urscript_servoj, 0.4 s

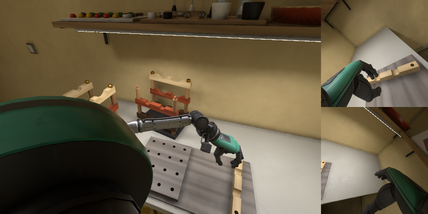R joints 73 28 -42 112 48 -116 54, 464 -92 423, 0 0 -100, 100 0 0, 96, tips 15 -12 123, 21 106 124, 4 106 125, -13 107 122, -28 104 102. L joints 16 58 -26 104 76 -49 -24, 470 239 117, 8 -10 -99, -71 69 -13, 29, tips 15 -25 124, 24 -68 125, 6 -69 125, -10 -40 66, -21 -39 59. Torso joints 388. Base. Head 56 33. Camera 58 74 617, 47 69 -55, 82 -57 -1
servoj([1.2695, 0.4837, -0.7345, 1.9617, 0.8321, -2.0176, 0.9367]) # right
rq_move(0) # right
set_thumb([0.015, -0.012, 0.123]) # right
set_index([0.021, 0.106, 0.124]) # right
set_middle([0.004, 0.106, 0.125]) # right
set_ring([-0.013, 0.107, 0.122]) # right
set_little([-0.028, 0.104, 0.102]) # right
servoj([0.2813, 1.0104, -0.4523, 1.8226, 1.3217, -0.8613, -0.4267]) # left
rq_move(179) # left
set_thumb([0.015, -0.025, 0.124]) # left
set_index([0.024, -0.068, 0.125]) # left
set_middle([0.006, -0.069, 0.125]) # left
set_ring([-0.010, -0.040, 0.066]) # left
set_little([-0.021, -0.039, 0.059]) # left
set_torso([0.388])
set_base([0.000, 0.000, 0.0000])
set_head([0.9690, 0.5698])

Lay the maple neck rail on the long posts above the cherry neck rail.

servoj([0.4372, 0.7936, -0.5768, 1.5836, 1.4032, -0.9540, -0.7848]) # left
rq_move(178) # left
set_thumb([0.015, -0.024, 0.124]) # left
set_little([-0.021, -0.040, 0.060]) # left
